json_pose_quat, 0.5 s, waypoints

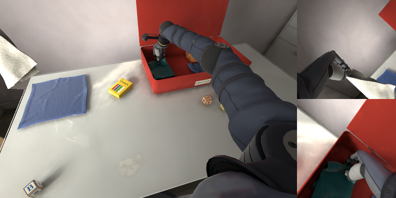R 719 -415 43, -21 6 -98, 95 -23 -22, 6, tips 16 39 123, 22 60 126, 4 60 126, -12 55 122, -27 56 109. L 671 163 467, 47 -2 -88, -79 43 -43, 0, tips 13 -37 125, 17 -50 125, 4 -49 127, -13 -47 122, -28 -49 110. Base. Head -28 50. Camera 118 -36 549, 57 -30 -77, -47 -88 0
{"right": {"position": [0.719, -0.415, 0.043], "rotation": [0.090, -0.783, -0.612, 0.064], "gripper": 0.006, "thumb": [0.016, 0.039, 0.123], "index": [0.022, 0.060, 0.126], "middle": [0.004, 0.060, 0.126], "ring": [-0.012, 0.055, 0.122], "little": [-0.027, 0.056, 0.109]}, "left": {"position": [0.671, 0.163, 0.467], "rotation": [0.201, -0.514, 0.822, -0.138], "gripper": 0.000, "thumb": [0.013, -0.037, 0.125], "index": [0.017, -0.050, 0.125], "middle": [0.004, -0.049, 0.127], "ring": [-0.013, -0.047, 0.122], "little": [-0.028, -0.049, 0.110]}, "base": [0.000, 0.000, 0.000], "head": [-0.487, 0.873]}

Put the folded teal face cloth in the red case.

{"right": {"position": [0.721, -0.416, 0.039], "rotation": [0.090, -0.783, -0.611, 0.070], "gripper": 0.000, "thumb": [0.018, 0.061, 0.114], "index": [0.020, 0.045, 0.120], "middle": [0.004, 0.053, 0.123], "ring": [-0.012, 0.054, 0.122]}, "left": {"thumb": [0.018, -0.064, 0.114], "index": [0.019, -0.036, 0.120], "middle": [0.005, -0.040, 0.122], "ring": [-0.013, -0.048, 0.122], "little": [-0.028, -0.050, 0.109]}, "base": [0.000, 0.000, 0.001], "head": [-0.485, 0.874]}
